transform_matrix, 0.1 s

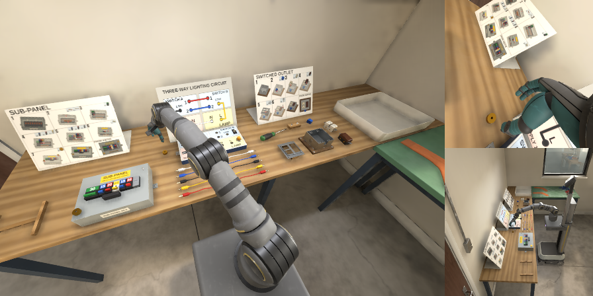R 659 244 134, -1 0 -100, 87 50 -1, 57, tips 12 4 104, 20 73 105, 5 74 105. Base. Camera 15 134 681, 64 -22 -74, -32 -95 0
matrix: -0.497 0.867 -0.007 0.659 0.868 0.497 -0.002 0.244 0.002 -0.008 -1.000 0.134; gripper: 0.057; thumb: 0.012 0.004 0.104; index: 0.020 0.073 0.105; middle: 0.005 0.074 0.105
base: 0.000 0.000 0.000

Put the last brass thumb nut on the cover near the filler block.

matrix: -0.495 0.869 -0.001 0.670 0.869 0.495 -0.003 0.248 -0.002 -0.003 -1.000 0.080; index: 0.020 0.074 0.104
